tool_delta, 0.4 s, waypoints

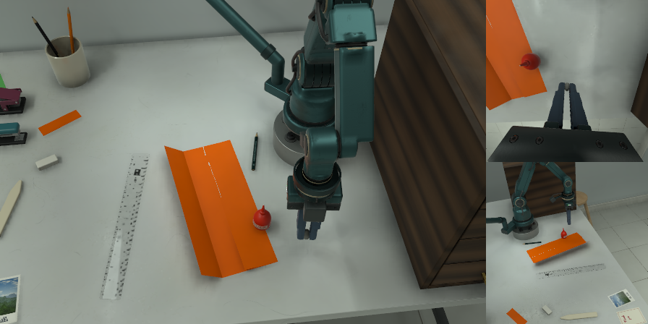R 103 753 447, 0 100 0, 100 0 -4, 9. Camera 799, -1 78 62, 100 1 0

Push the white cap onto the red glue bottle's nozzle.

R529453427500500500496
